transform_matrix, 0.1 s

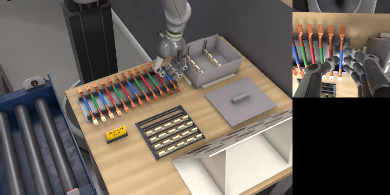R 497 123 878, 0 -11 -99, 2 99 -11, 12, tips 0 -18 175, 30 17 178, 0 17 178, -30 17 179. Base. Camera 1222 -352 1714, -58 30 -75, 47 88 -1
matrix: -1.000 0.024 0.002 0.497 0.023 0.994 -0.106 0.123 -0.004 -0.106 -0.994 0.878; gripper: 0.012; thumb: 0.000 -0.018 0.175; index: 0.030 0.017 0.178; middle: 0.000 0.017 0.178; ring: -0.030 0.017 0.179
base: 0.000 0.000 0.000

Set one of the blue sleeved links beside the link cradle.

matrix: -1.000 0.024 0.001 0.497 0.024 0.994 -0.106 0.123 -0.004 -0.106 -0.994 0.878; gripper: 0.004; thumb: 0.000 -0.015 0.176; index: 0.030 0.013 0.178; middle: 0.000 0.012 0.178; ring: -0.030 0.011 0.179
